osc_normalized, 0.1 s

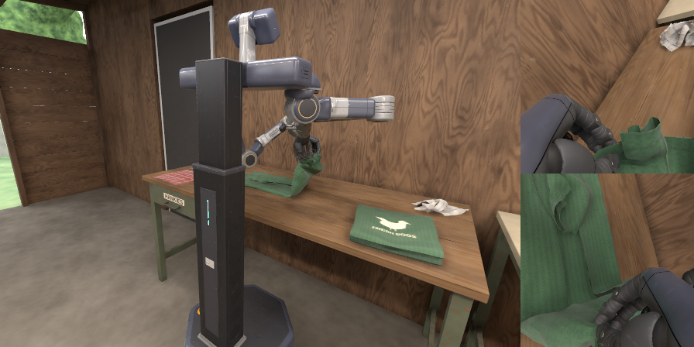R 351 -94 992, 1 -24 -97, 71 69 -16, 0, tips 16 48 120, 22 57 125, 4 55 124, -12 51 122, -28 53 109. L 523 -88 992, 1 -27 -96, -71 68 -20, 0, tips 16 -45 122, 20 -60 126, 5 -58 125, -13 -52 122, -27 -53 109. Base. Camera -723 -629 1243, 78 57 -26, 59 -80 2

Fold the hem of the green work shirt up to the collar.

[0.001, 0.004, 0.000, 0.000, 0.000, 0.000, 1.00, 0.000, 0.000, 0.000, 0.000, 0.000, 0.000, 0.000, 0.000, 0.000, 0.000, 0.000, 0.000, 0.000, 0.000, 0.000, 0.002, 0.008, 0.000, 0.000, 0.000, 0.000, 1.00, 0.000, 0.000, 0.000, 0.000, 0.000, 0.000, 0.000, 0.000, 0.000, 0.000, 0.000, 0.000, 0.000, 0.000, 0.000, -0.001, 0.108, 0.000]
